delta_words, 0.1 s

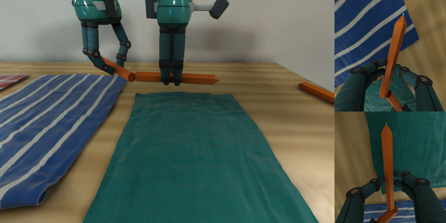R 11 117 276, 0 100 -1, -9 -1 -100, 16, tips 0 -19 145, 12 14 146, -12 14 146. L -132 115 335, 1 100 1, 60 -1 80, 15, tips 0 16 145, 12 -15 146, -12 -18 147. Base. Head 0 38. Camera 972, 0 61 79, 100 0 0

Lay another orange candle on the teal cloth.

R left 9 up 2 near 11 ccw 2 close 15t500512496i500492497m500493498 L left 9 up 3 near 20 tipnear 1 ccw 12 close 15t500490496i500506498m500510497 B500500500
